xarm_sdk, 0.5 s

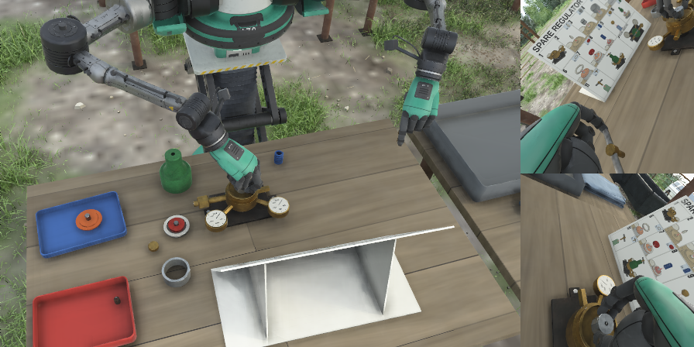R 525 -125 92, -1 0 -100, 64 76 -1, 20, tips 15 29 124, 25 63 125, 6 65 125, -10 41 58, -22 41 52. L 505 289 142, -1 0 -100, -82 58 1, 43, tips 15 -8 125, 15 -85 125, 6 -45 63, -10 -43 56, -22 -42 51. Base. Camera 1217 -323 982, -61 21 -76, 29 96 4
right.set_servo_cartesian([525.4, -124.8, 92.2, -179.6, -0.1, 139.9])
right.set_gripper_position(175)
right.move_thumb(15.2, 29.2, 124.1)
right.move_index(24.6, 63.0, 125.4)
right.move_middle(6.4, 64.9, 125.3)
right.move_ring(-9.7, 40.8, 57.8)
right.move_little(-21.5, 40.7, 52.4)
left.set_servo_cartesian([504.5, 288.6, 141.6, 179.6, -0.4, -125.1])
left.set_gripper_position(377)
left.move_thumb(15.3, -7.6, 124.7)
left.move_index(14.9, -85.5, 125.3)
left.move_middle(6.1, -44.8, 62.9)
left.move_ring(-10.4, -43.4, 55.7)
left.move_little(-21.9, -41.6, 51.1)
base.move(0.0, 0.0, 0.0)

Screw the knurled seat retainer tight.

right.set_servo_cartesian([525.3, -125.2, 92.5, -179.7, 0.0, 85.8])
right.set_gripper_position(46)
right.move_thumb(17.2, 45.9, 118.6)
right.move_index(22.1, 54.2, 123.3)
right.move_middle(6.0, 55.9, 122.1)
right.move_ring(-10.7, 42.5, 56.0)
right.move_little(-21.8, 41.5, 50.6)
left.set_servo_cartesian([504.3, 288.4, 142.0, 179.6, -0.3, -125.1])
left.set_gripper_position(244)
left.move_thumb(16.0, -20.6, 124.4)
left.move_index(16.4, -73.0, 125.4)
left.move_middle(6.1, -44.9, 62.8)
left.move_ring(-10.6, -43.7, 55.4)
left.move_little(-21.2, -40.9, 51.3)
base.move(-0.2, -0.1, 0.0)
